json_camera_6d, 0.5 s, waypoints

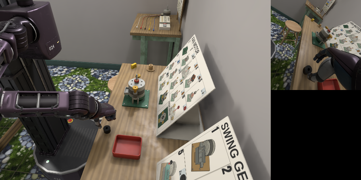R -118 123 673, 0 78 63, 61 -50 62, 42, tips 13 12 104, 20 66 105, 5 67 105, -8 34 56, -18 32 50. Base. Camera 578, 0 -78 -63
{"arm": {"position": [-0.118, 0.123, 0.673], "rotation": [-0.793, -0.381, 0.475, 0.609, -0.496, 0.619], "gripper": 0.042, "thumb": [0.013, 0.012, 0.104], "index": [0.020, 0.066, 0.105], "middle": [0.005, 0.067, 0.105], "ring": [-0.008, 0.034, 0.056], "little": [-0.018, 0.032, 0.050]}, "base": [0.000, 0.000, 0.000]}

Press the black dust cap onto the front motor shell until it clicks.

{"arm": {"position": [-0.116, 0.153, 0.696], "rotation": [-0.793, -0.386, 0.470, 0.609, -0.501, 0.615], "gripper": 0.042, "thumb": [0.013, 0.012, 0.104], "index": [0.020, 0.066, 0.105], "middle": [0.005, 0.067, 0.105], "ring": [-0.008, 0.034, 0.056], "little": [-0.017, 0.033, 0.049]}, "base": [0.000, 0.000, 0.000]}
